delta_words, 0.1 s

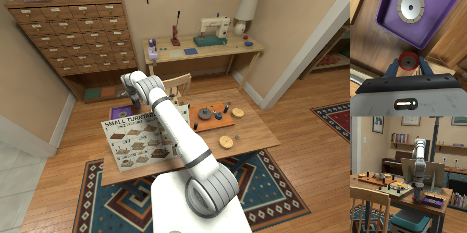R -292 711 680, 0 100 0, -75 0 66, 54. Base. Head -11 51. Camera 1546, 0 78 62, 100 0 0

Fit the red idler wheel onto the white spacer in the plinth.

R right 8 up 44 near 1 cw 1 close 9 B500500500
